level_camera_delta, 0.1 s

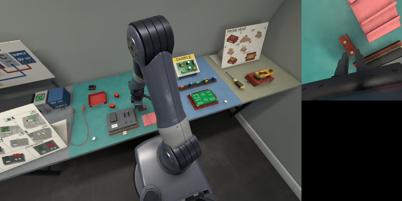R -74 695 400, 0 100 0, 6 0 -100, 18. Base. Head -17 57. Camera 732, 0 84 55, 100 0 0

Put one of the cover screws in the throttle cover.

R499514501500501500482 B500500500
